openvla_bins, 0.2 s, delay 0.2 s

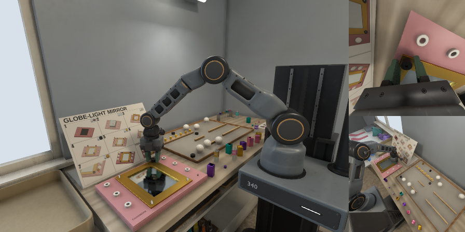R -98 195 849, 4 97 25, 97 2 -22, 34. Base. Camera 450, -3 -97 -25

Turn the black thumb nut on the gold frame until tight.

128 128 128 125 50 108 91 128 128 128
